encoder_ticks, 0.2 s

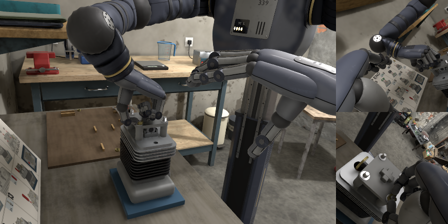R joints 80 1 -86 40 111 -107 -123, 544 -21 1054, 0 0 -100, -97 25 1, 2, tips 18 34 105, 18 59 106, 7 43 71, -10 40 62, -21 39 56. L joints 52 36 -27 64 120 -87 -74, 594 197 1166, 3 -65 -76, -4 76 -65, 96, tips 15 12 123, 21 -106 124, 4 -107 125, -13 -107 121, -28 -103 103. Torso joints 834. Base. Camera 895 335 1286, -72 -58 -36, -65 76 7
2960,2064,1072,2504,3314,834,645,2,18,34,105,18,59,106,7,43,71,-10,40,62,-21,39,56,2637,2453,1746,2775,3415,1059,1211,96,15,12,123,21,-106,124,4,-107,125,-13,-107,121,-28,-103,103,834,0,0,2048

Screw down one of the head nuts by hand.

2939,2169,1099,2639,3356,982,902,0,18,40,102,19,54,104,7,43,68,-10,40,60,-20,40,54,2637,2452,1745,2775,3414,1060,1211,96,16,12,123,21,-106,124,4,-106,125,-13,-107,122,-28,-105,103,835,0,0,2048
